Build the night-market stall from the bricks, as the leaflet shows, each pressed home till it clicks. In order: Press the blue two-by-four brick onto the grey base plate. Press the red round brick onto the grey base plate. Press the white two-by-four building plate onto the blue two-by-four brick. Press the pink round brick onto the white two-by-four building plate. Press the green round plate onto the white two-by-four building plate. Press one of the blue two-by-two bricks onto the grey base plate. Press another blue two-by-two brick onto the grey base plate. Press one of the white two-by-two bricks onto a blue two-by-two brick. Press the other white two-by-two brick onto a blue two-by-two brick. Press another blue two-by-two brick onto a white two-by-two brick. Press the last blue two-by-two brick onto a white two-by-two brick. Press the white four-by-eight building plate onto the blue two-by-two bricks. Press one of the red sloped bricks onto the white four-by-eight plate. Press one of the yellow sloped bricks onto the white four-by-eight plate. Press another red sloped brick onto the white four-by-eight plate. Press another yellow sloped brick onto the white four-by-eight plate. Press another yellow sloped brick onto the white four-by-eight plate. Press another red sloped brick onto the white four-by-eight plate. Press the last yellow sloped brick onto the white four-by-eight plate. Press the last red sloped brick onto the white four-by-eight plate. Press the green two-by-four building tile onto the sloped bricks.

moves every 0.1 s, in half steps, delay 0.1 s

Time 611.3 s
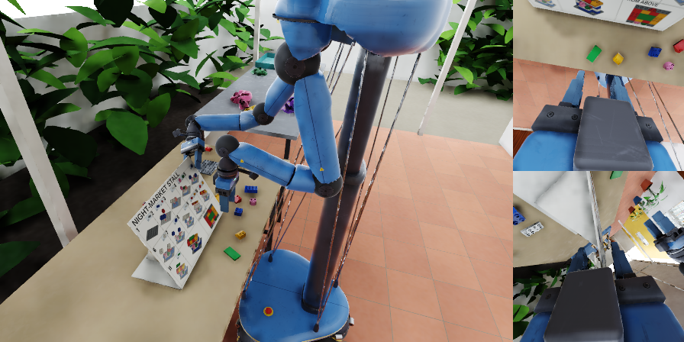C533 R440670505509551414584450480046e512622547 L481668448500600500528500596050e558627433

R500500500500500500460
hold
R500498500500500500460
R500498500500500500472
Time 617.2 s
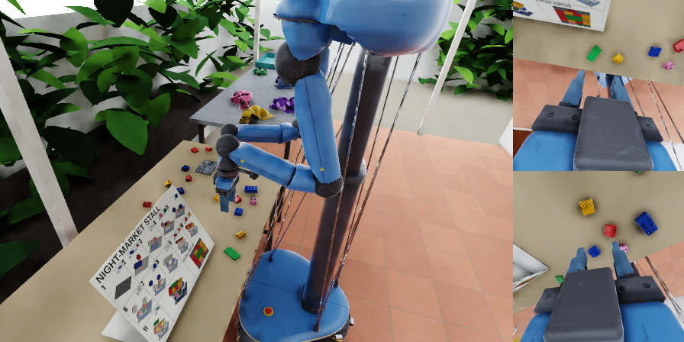C533 R480692521500600500558500582048e554633542 L482668449500600500528500596050e558627433

R573542572500446500500
R570542569500448500500
R564542564502450499500
R552540550502458501500
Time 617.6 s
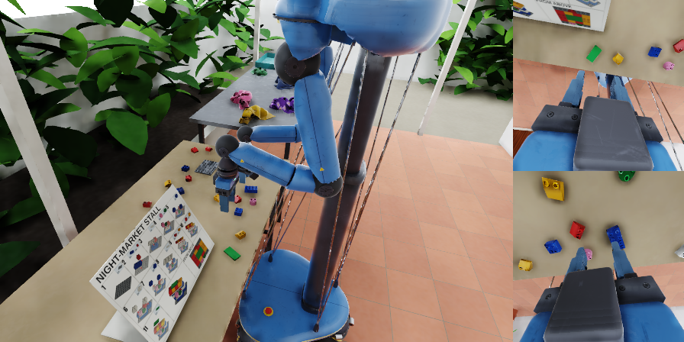C533 R495701537500600499520501598048e572632545 L481668449500600500528500596050e558627433

R536538536502468501500
R520532520502482499500
R506522507
R501510502
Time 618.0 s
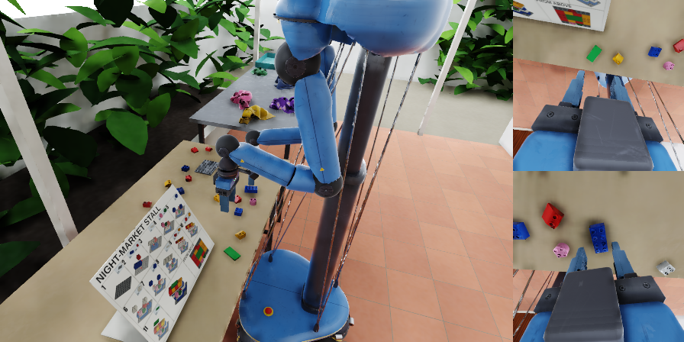C533 R502709544500600500500500600048e579630543 L482668448500600500528500596050e558627433

R500502500500500500500
hold
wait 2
R500524500
R501550502
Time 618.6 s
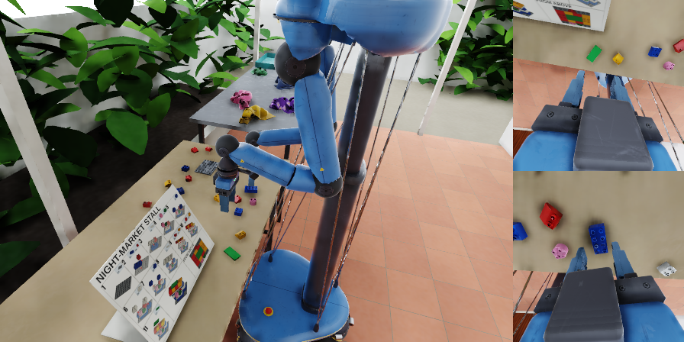C533 R502711544500600500500500600048e579630542 L482668448500600500528500596050e558627433

R501550502
R500538500
R500524500
R500512500
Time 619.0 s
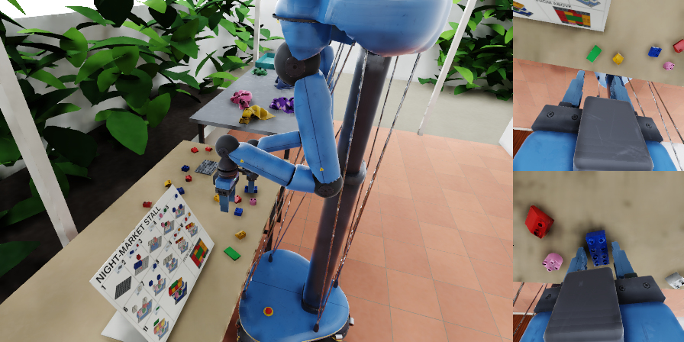C533 R502721544500600500500500600048e576631542 L481668449500600500528500596050e558627433

R500504500
hold
R500500500500500500460
R500500500500500500460
R500500500500500500460
hold
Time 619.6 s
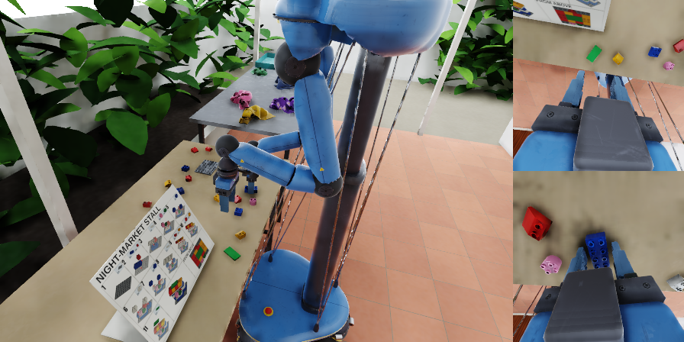C533 R502722544500600500500500600048e575631542 L481668448500600500528500596050e558627433

R502500499500500500460
R502500499500500500469
hold
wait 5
R500484506500498500500
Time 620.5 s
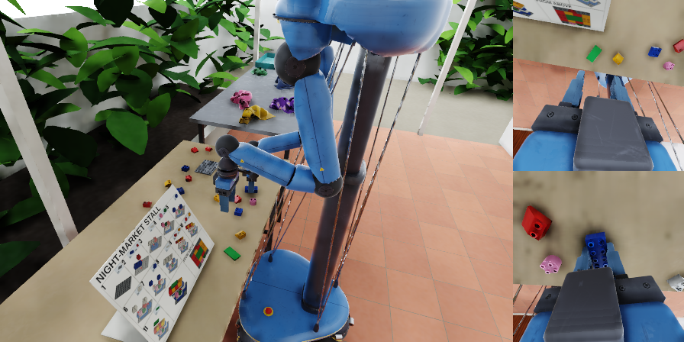C533 R502722544500600500500500600031e575631543 L481668448500600500528500596050e558627433

R498466515500494500500
R494456539500488500500
R490450565500482500500
R486452582500478500500
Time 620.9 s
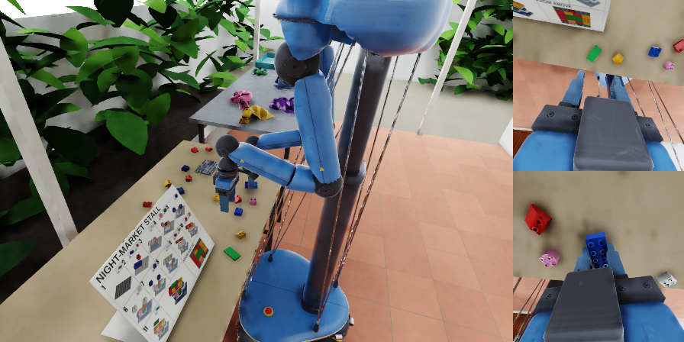C533 R502716549500600500495500600031e577631541 L481668448500600500528500596050e558627433

R484456591502476499500
R485458595502476499500
R485458595502476499500
R485458595502476499500
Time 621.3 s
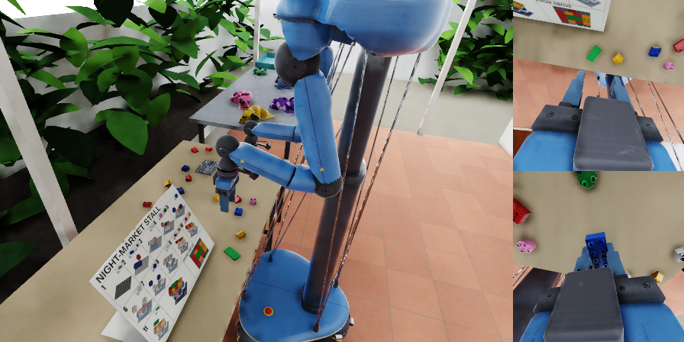C533 R499706567499600499478501597031e571632536 L481668448500600500528500596050e558627433

R485458593502476499500
R485458593502478499500
R485458595501478498500
R485458595501476498500
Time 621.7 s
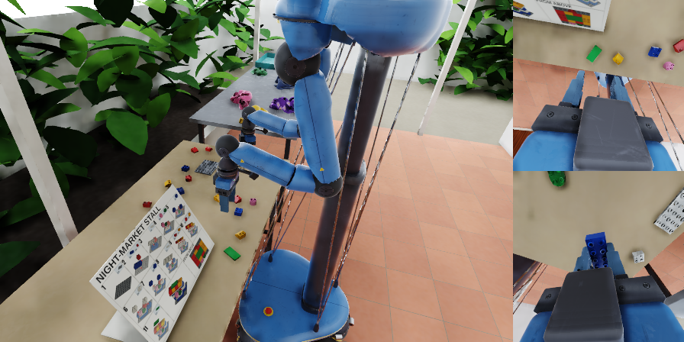C533 R495696588499600499461501592031e559633540 L481668448500600500528500596050e558627433

R485458593502476499500
R486460588502478499500
R485460586502478499500
R487464578500480500500
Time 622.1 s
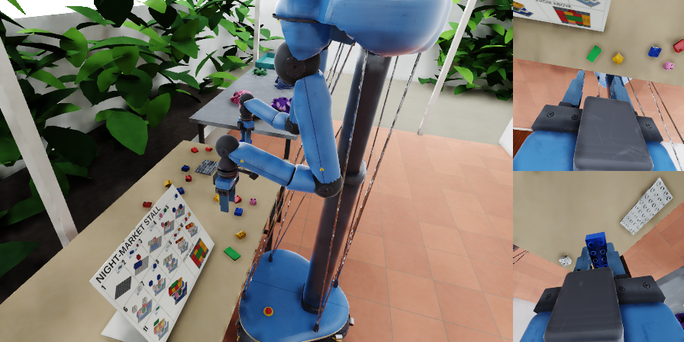C533 R492687609500600500445500583031e547632552 L481668449500600500528500596050e558627433

R490470565500484500500
R492476550502488499500
R494480539502490499500
R496486526500492500500
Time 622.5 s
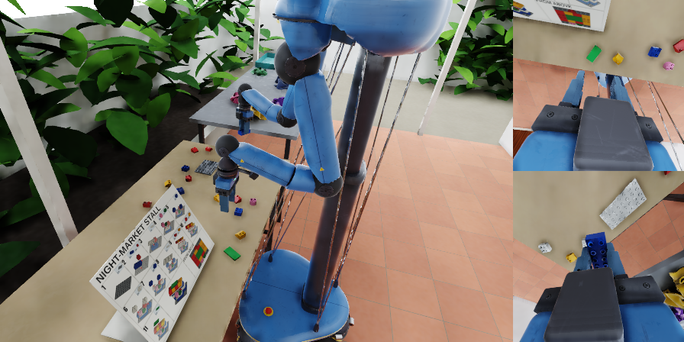C533 R489680623500600500434500576031e540630562 L481668449500600500528500596050e558627433

R498492515
hold
hold
R500500500
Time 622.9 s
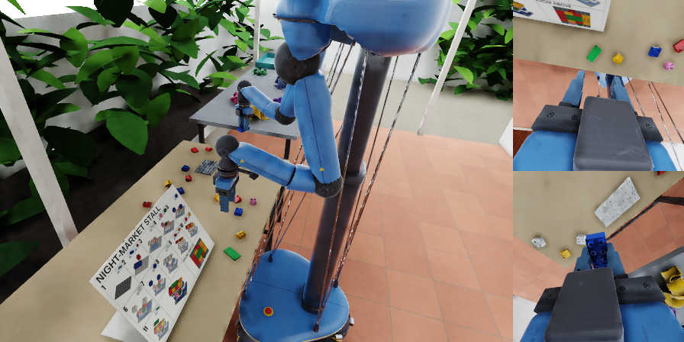C533 R488679627500600500432500573031e538628565 L481668449500600500528500596050e558627433

hold
B500500501
B499506510
B499518526
B499531542
B498539554
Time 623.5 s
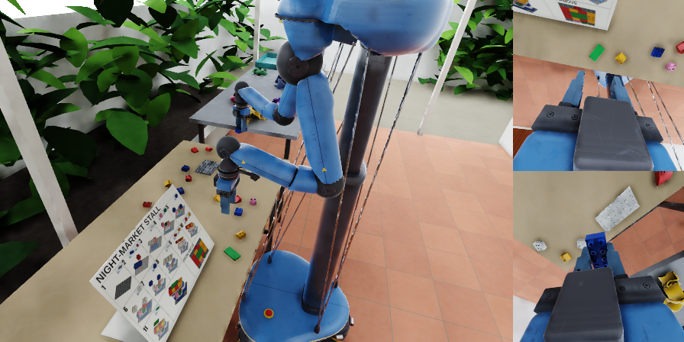C533 R483679623500600499429501571031e534628561 L483668444500600499524501597050e559627429

B497543561
R500494492 B498543561
B498538554
B498529542
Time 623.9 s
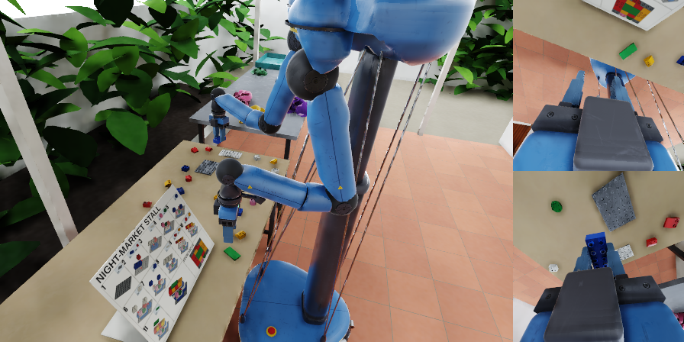C533 R455678586501600500418500557031e517628537 L487669410500600500507500600050e566627412

B499516525
hold
hold
hold
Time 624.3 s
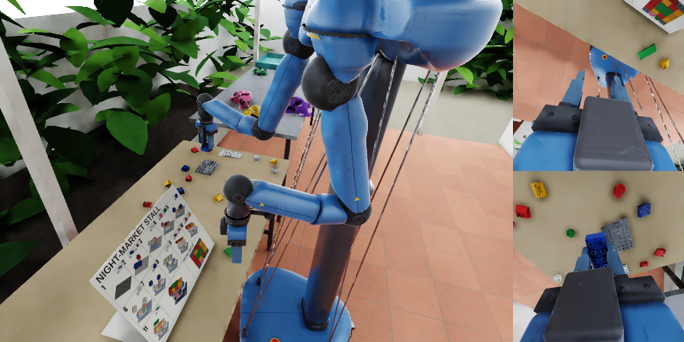C533 R446678569500600500413500550031e512628525 L493668396500600500498500600050e570627405

hold
hold
hold
hold
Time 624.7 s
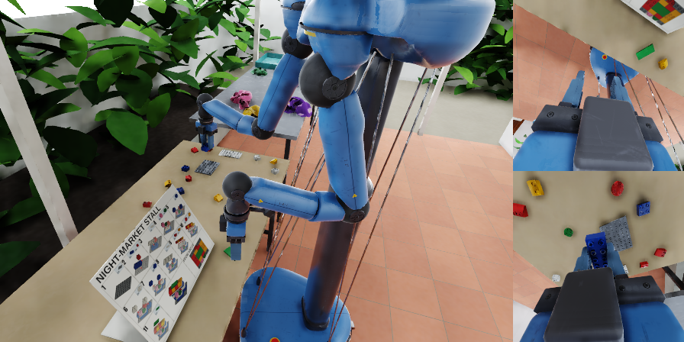C533 R446679571500600500413501550031e512628526 L492668398500600500498500600050e570627405

hold
hold
hold
R500502500 L500502500
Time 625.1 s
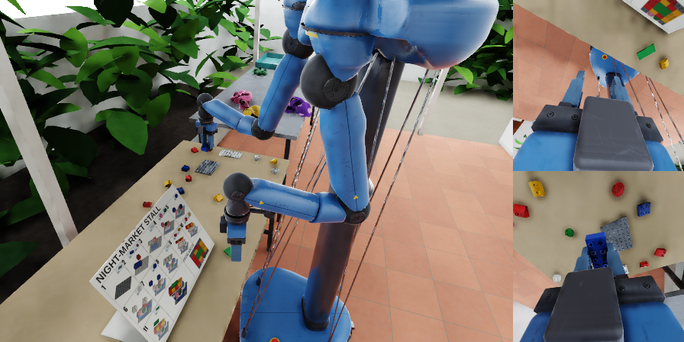C533 R446679570500600500413500550031e512628526 L492668397500600500498500600050e570627405

R499508498e500510500 L501510498e500510500
R501520498e500524500 L501522498e500524500
R502534499e500536500 L500534500e500536500
R500544500e500540500 L498544501e500540500
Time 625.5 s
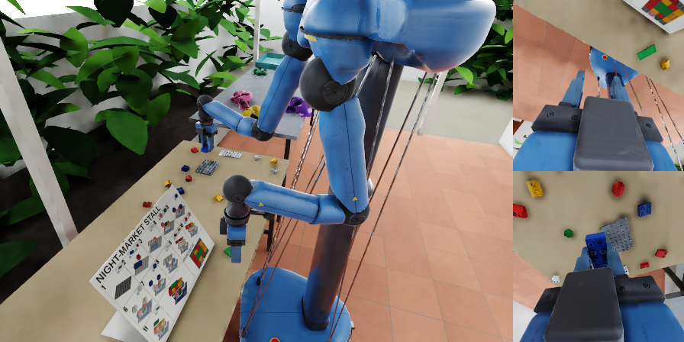C533 R446681570500600500413500550031e512631526 L492671397500600500498500600050e570629405

R498550501e500540500 L500550500e502540499
R500548500e500540500 L500548500e502540499
R500542500e500540500 L500542500e502540499
R502538499e500540500 L500538500e500540500
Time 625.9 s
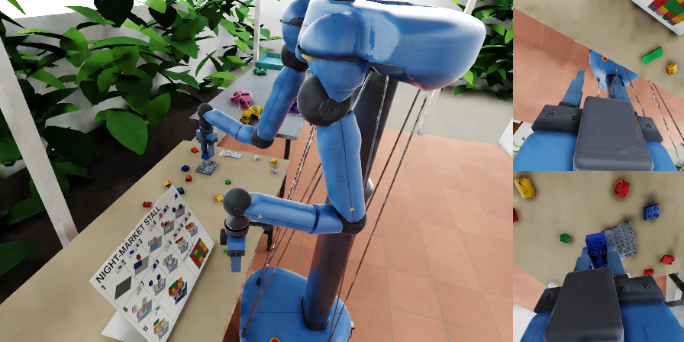C533 R446692570500600500413501550031e512640526 L492682397500600500498500600050e570638405

R502538499e500540500 L500538500e500540500
R500536500e500540500 L500536500e500540500
R500540500e500540500 L500538500e500540500
R500540500e500540500 L500538500e500540500
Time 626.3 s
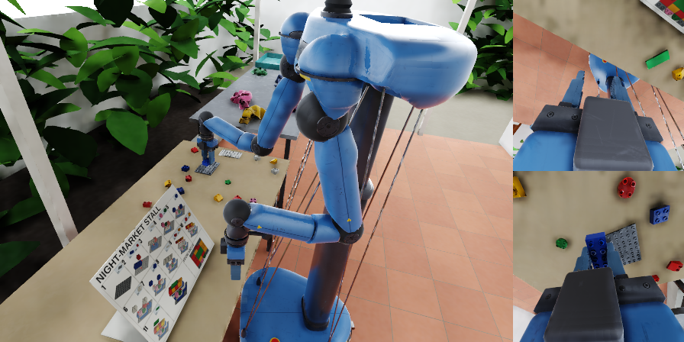C533 R446701570500600500413500550031e512649526 L492690397500600500498500600050e570647405

R500538500e500540500 L500538500e500540500
R500538500e500540500 L500540500e500540500
R500538500e500540500 L500540500e500540500
R500534500e500540500 L500534500e500540500
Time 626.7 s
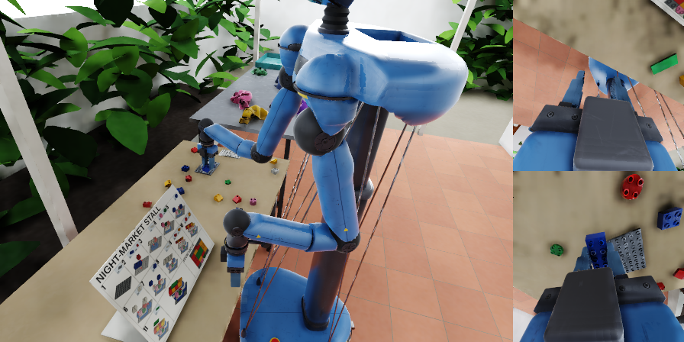C533 R446710570500600500413500550031e512658526 L492699397500600500498500600050e570656405

R500526500e498540501 L500526500e498540501
R500514500e500524500 L500514500e498526501
hold
hold
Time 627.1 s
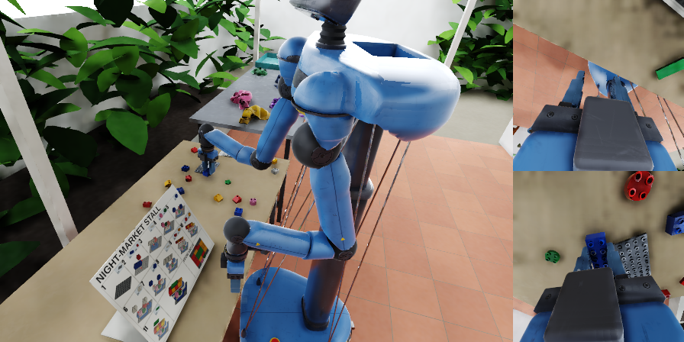C533 R446716570500600500413500550031e512666526 L492705397500600500498500600050e570664405

hold
hold
R492498517500496500500
R482494536500490500500
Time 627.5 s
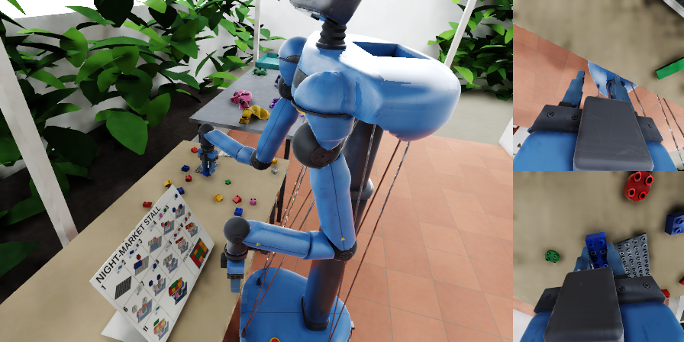C533 R446715570500600500413500550031e512665526 L492705397500600500498500600050e570664405

R470490558500484500500
R461490574500480500500
R464490576501480502500
R468494566502482501500
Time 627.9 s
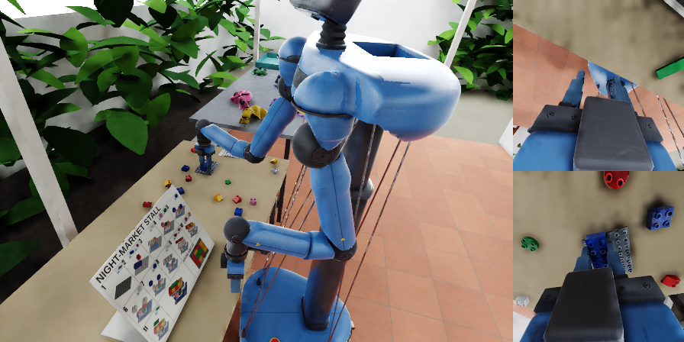C533 R441714580500600500409501542031e503660534 L492705397500600500498500600050e570664405

R474502552502486499500
R482510536500492500500
R490514519501496502500
R496512507
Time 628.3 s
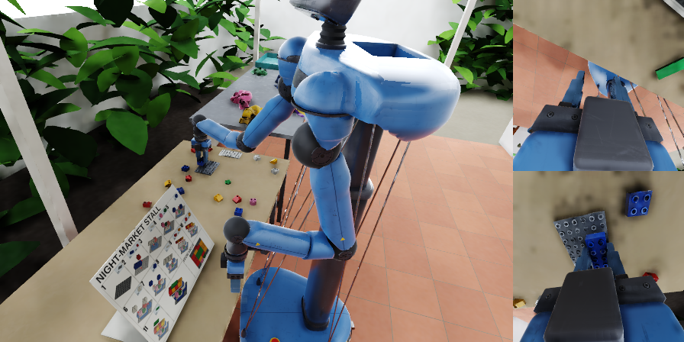C533 R434714594501600499405501530031e495653543 L492705397500600500498500600050e570664405

R499506502
hold
R502500499
hold
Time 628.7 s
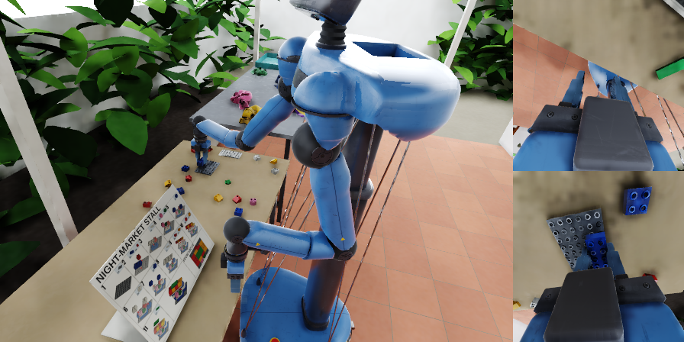C533 R433716595500600500404500529031e494653544 L492705397500600500498500600050e570664405

hold
hold
R499498498
R497498497
hold
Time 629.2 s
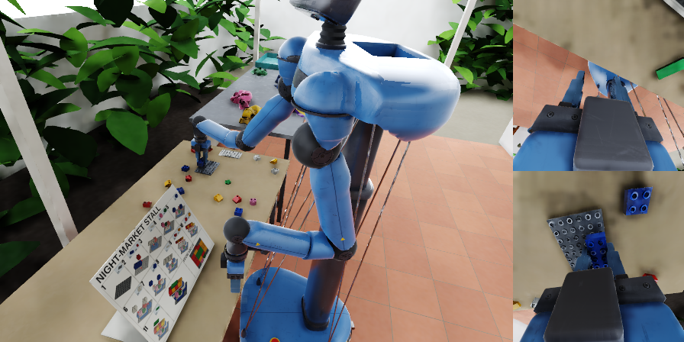C533 R433716595500600500404500529031e495653544 L492705397500600500498500600050e570664405

R500500500
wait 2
R501508502
R502516501
R502514501
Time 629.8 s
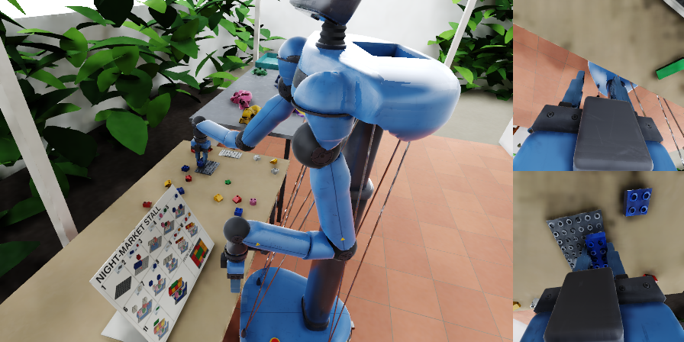C533 R433717595500600500404500529031e494653544 L492705397500600500498500600050e570664405

R500512500
R500520500
R500528500
R500530500
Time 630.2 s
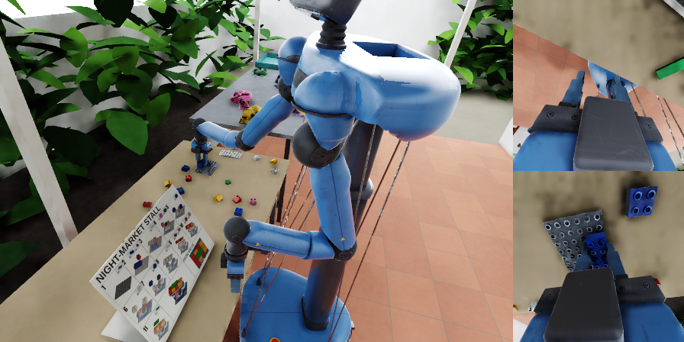C533 R433720595500600500404500529031e494652544 L492705397500600500498500600050e570664405

hold
hold
R501524498
hold
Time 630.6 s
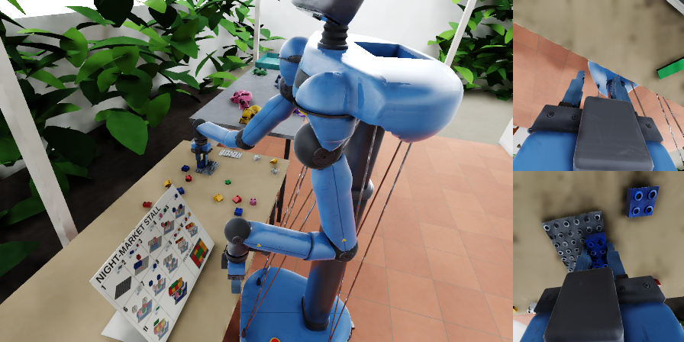C533 R433720595500600500404500529031e494652545 L493705397500600500498500600050e570664405

hold
R502512499
R501502498500500500512
R501500498
hold
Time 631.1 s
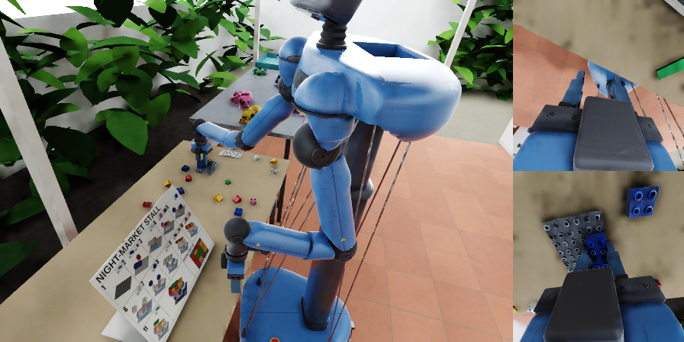C533 R433720595500600500404500529031e494653544 L492705397500600500498500600050e570664405

hold
hold
hold
R498498501
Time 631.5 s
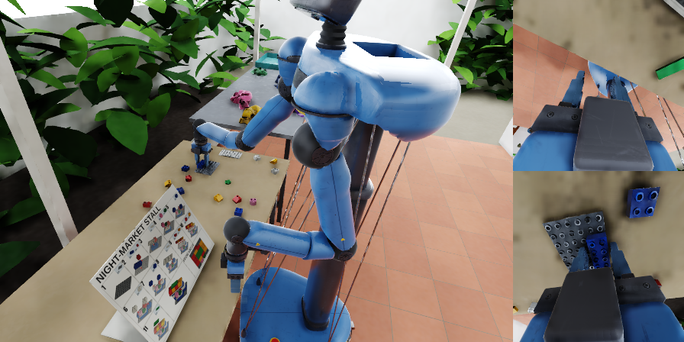C533 R434720595500600500404500529043e494653544 L492705397500600500498500600050e570664405

R498482501
R499466496500502500500
R494460479499512498500
R485462458499524498506
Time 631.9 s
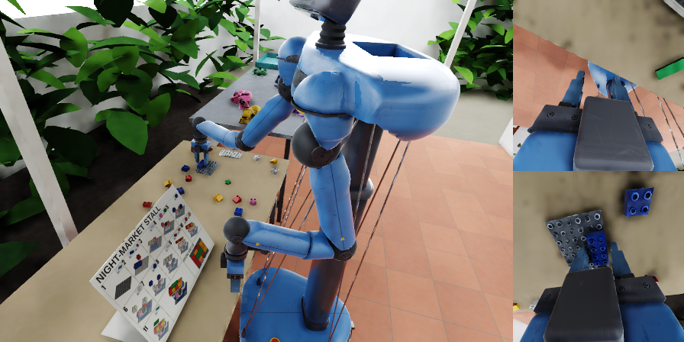C533 R433717595500600500405500530043e495653543 L492705397500600500498500600050e570664405

R477472442500530500500
R474484432500534500500
R474490430500534500500
R474494430498534501500
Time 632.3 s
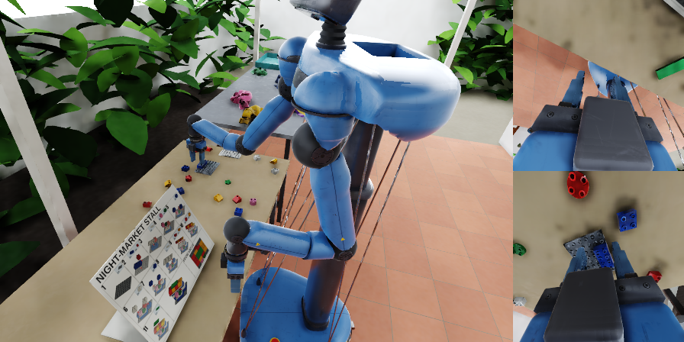C533 R429710583500600500413500550049e495655537 L492705397500600500498500600050e570664405

R476498432498534501500
R477500434500530500500
R480506445500526500500
R485514458498520501500
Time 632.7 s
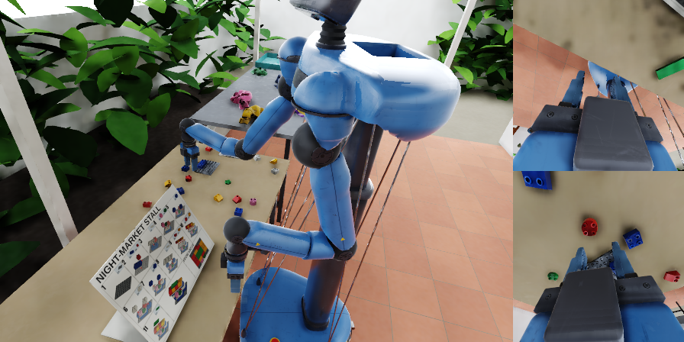C533 R423709568500600500429500570049e494657531 L492705397500600500498500600050e570664405

R492518475498510501500
R496516491
hold
R500502500500500500500
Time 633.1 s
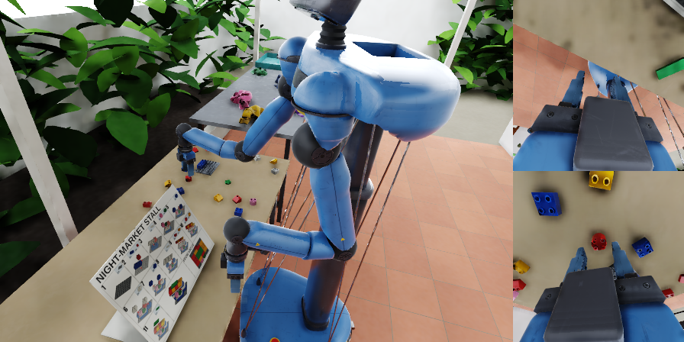C533 R421713562500600500436500577049e494658528 L492705397500600500498500600050e570664405

hold
hold
R500518500500506500500
R500536500500512500500
R500536500
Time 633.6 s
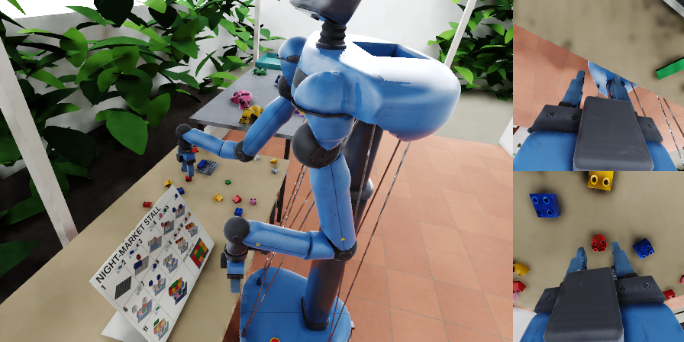C533 R421715561500600500437500578049e494658528 L492705397500600500498500600050e570664405

R500526500
R500518500
R500510500
hold
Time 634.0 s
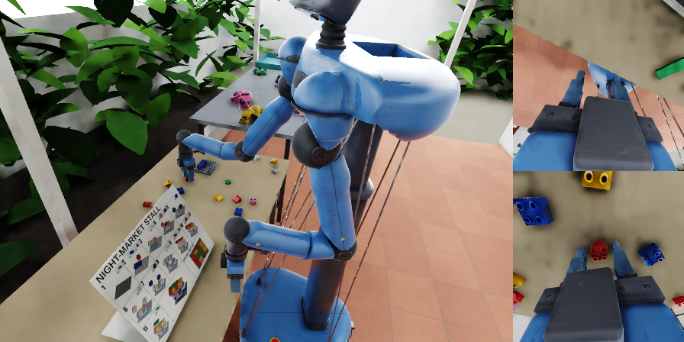C533 R421721562500600500440500580049e494658529 L492705397500600500498500600050e570664405

R500500500
R500500500500500500460
R500500500500500500460
R500500500500500500460
R500500500500500500460
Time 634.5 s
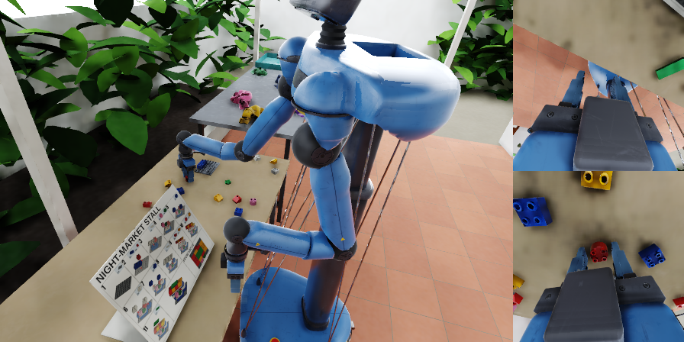C533 R421722562500600500440500580039e494658529 L492705397500600500498500600050e570664405

R500500500500500500469
hold
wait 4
R506482507500494500500
R517466516500486500500
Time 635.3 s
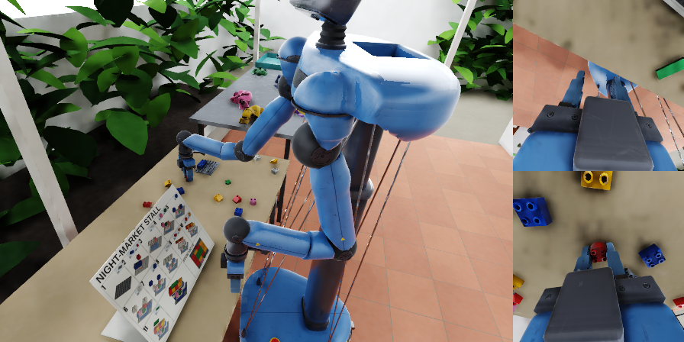C533 R421722562500600500440500580030e493657529 L492705397500600500498500600050e570664405

R539466539500472500500
R564472564500460500500
R575480575500454500500
R576486577500452500500
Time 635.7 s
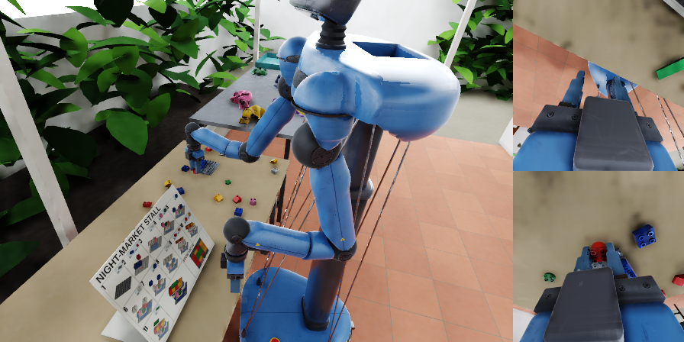C533 R431714572499600500422500562030e499660531 L492705397500600500498500600050e570664405

R568494569499458498500
R556498558501464498500
R543504545502472499500
R533512533502480499500
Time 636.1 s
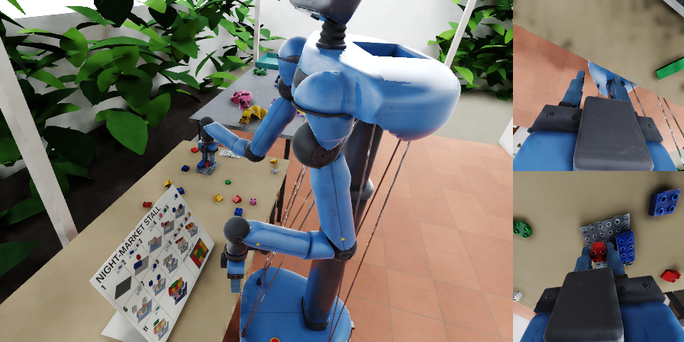C533 R445713587500600500407500536030e505661535 L492705397500600500498500600050e570664405

R519516518502488499500
R506514507500496500500
hold
hold
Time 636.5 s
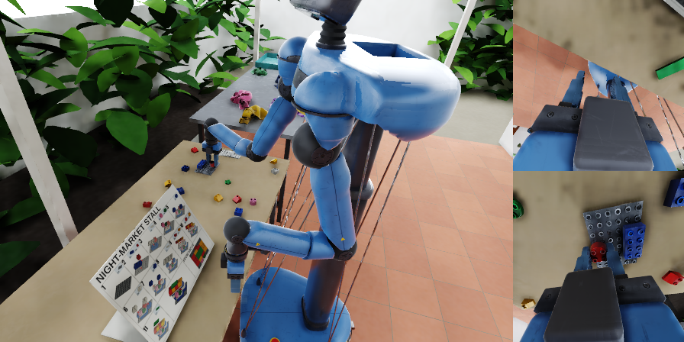C533 R449716590500600500404500529030e507661536 L492705397500600500498500600050e570664405

R500500500
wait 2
R500508500
R500516500
R498514501
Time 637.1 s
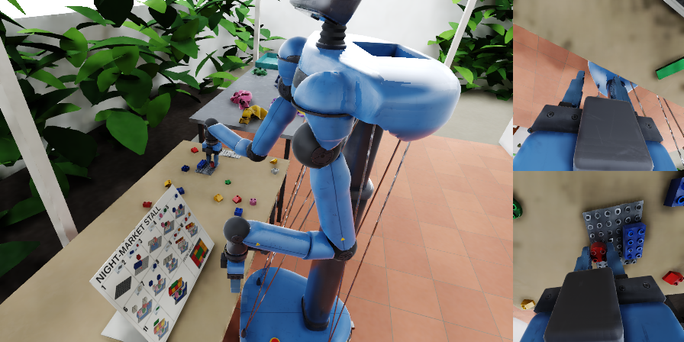C533 R449717590500600500404500529030e507661536 L492705397500600500498500600050e570664405

R500512500
R500516500
R500520500
R500520500
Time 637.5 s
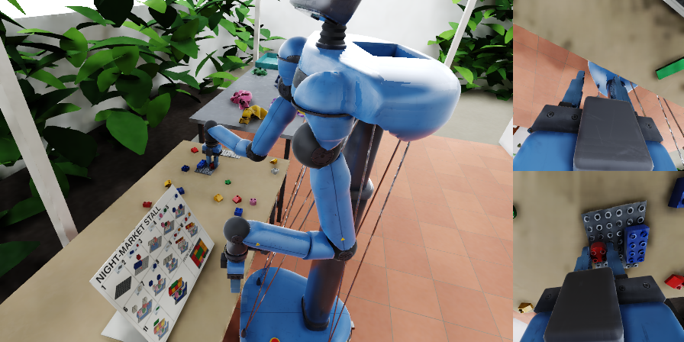C533 R448720591500600500404500529030e507661536 L492705397500600500498500600050e570664405

hold
R502516499
hold
hold
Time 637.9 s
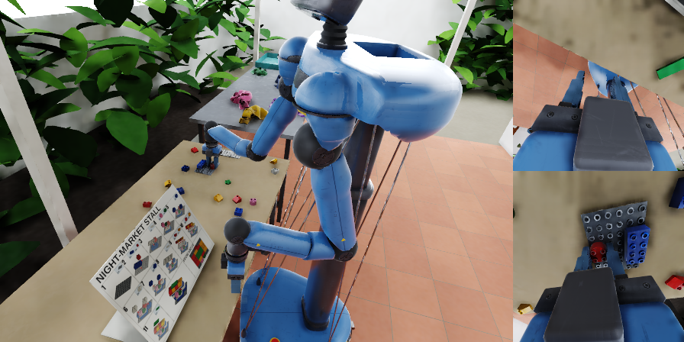C533 R448720591500600500404500529030e507661536 L492705397500600500498500600050e570664405

R502508499
R502502499500500500512
R502500499
hold
hold
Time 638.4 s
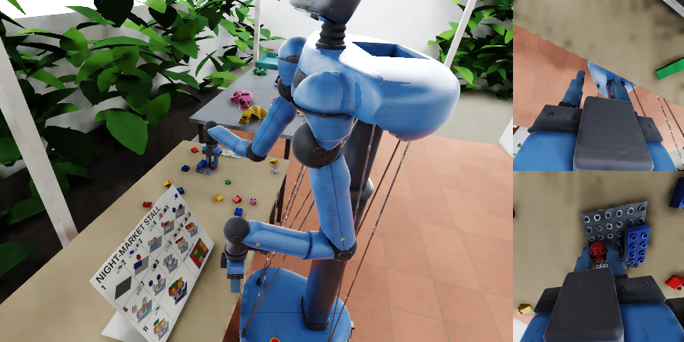C533 R448720591500600500404500529030e507661536 L492705397500600500498500600050e570664405

hold
hold
R498496501
R498482501
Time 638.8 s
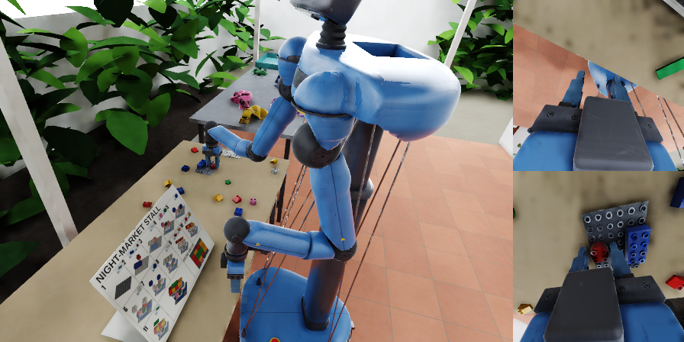C533 R449720591500600500404500529042e507661536 L492705397500600500498500600050e570664405

R497466495500498500500
R486460469500488500500
R474464441500476500506
R463476421500470500500
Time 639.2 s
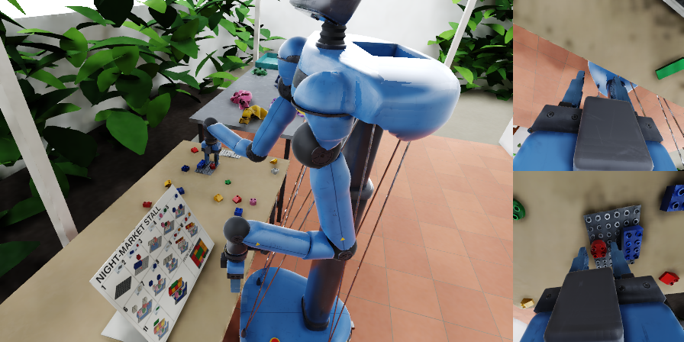C533 R447714588500600500403500525042e507662535 L492705398500600500498500600050e570664405

R458490410499468498500
R457496408499468498500
R457498408498470501500
R455498408498468501500
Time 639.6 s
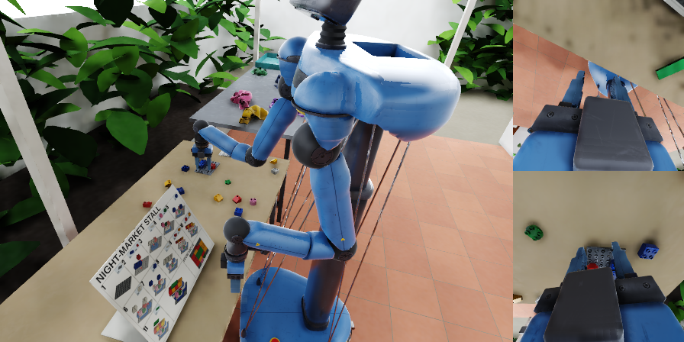C533 R438711569500600501400500501048e506663527 L492705397500600500498500600050e570664405

R455498408498468501500
R457498408498468501500
R457500408500468500500
R455498408500468500500
